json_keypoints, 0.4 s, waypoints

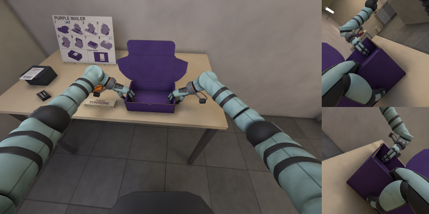R 591 -74 821, 2 19 -98, 11 97 19, 5, tips 14 34 102, 18 51 104, 4 52 105. L 613 173 821, -2 -20 -98, 5 98 -20, 4, tips 16 -34 102, 17 -50 105, 4 -51 105. Base. Head 0 42. Camera 159 0 1329, 62 0 -78, 0 -100 0
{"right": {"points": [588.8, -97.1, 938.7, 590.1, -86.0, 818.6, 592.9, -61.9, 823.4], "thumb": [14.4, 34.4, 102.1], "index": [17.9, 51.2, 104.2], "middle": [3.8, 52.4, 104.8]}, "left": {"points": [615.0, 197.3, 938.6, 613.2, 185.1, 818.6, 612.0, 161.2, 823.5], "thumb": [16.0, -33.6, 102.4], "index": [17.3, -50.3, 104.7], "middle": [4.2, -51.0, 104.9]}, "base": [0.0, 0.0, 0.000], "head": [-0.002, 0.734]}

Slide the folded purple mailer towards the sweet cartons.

{"right": {"points": [589.1, -96.7, 935.9, 590.5, -86.3, 815.6, 593.5, -59.9, 821.0], "thumb": [14.3, 33.4, 102.1], "index": [17.7, 52.2, 104.2], "middle": [3.8, 53.5, 104.9]}, "left": {"points": [615.7, 198.1, 934.7, 614.2, 187.3, 814.5, 613.0, 161.2, 819.8], "thumb": [16.0, -32.6, 102.3], "index": [17.4, -51.4, 104.6], "middle": [4.2, -52.1, 104.9]}, "base": [-0.1, 0.0, 0.000], "head": [-0.005, 0.732]}
